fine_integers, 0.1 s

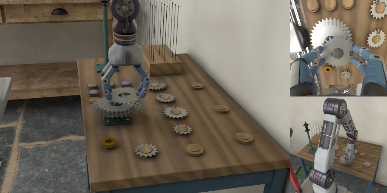R 751 -26 105, 0 6 -100, 100 -6 0, 75, tips 19 -46 147, 18 45 147, -18 44 147, -18 -48 147. Base. Camera 598 -937 519, 20 88 -42, 98 -22 1
75060,-2595,10499,-22543,-21203,-710,7467,1891,-4574,14674,1842,4492,14688,-1842,4432,14689,-1842,-4766,14676,0,0,0

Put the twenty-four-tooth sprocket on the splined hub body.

73169,-173,10401,-22128,-21360,-798,6022,1884,-4153,14659,1842,3622,14661,-1842,3430,14651,-1842,-3605,14649,-6,-25,0
